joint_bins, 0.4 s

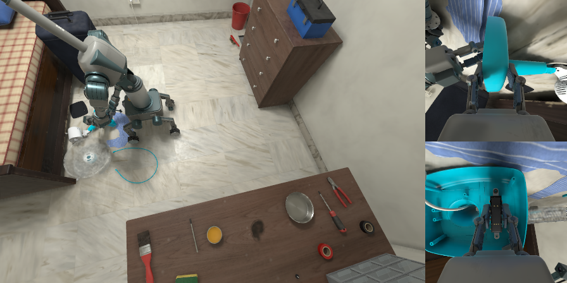R joints 30 7 -36 48 -10 -1 20, 443 -77 92, 58 35 -74, -48 88 4, 23. L joints 54 3 -55 46 55 -48 -36, 475 -33 161, -5 -47 -88, 83 47 -30, 44. Torso joints 29. Base. Camera -334 985 1640, -16 -35 -92, -97 24 7

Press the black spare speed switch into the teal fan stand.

140 119 129 107 128 135 127 2 128 128 128 128 128 128 128 92 128 128 128 128
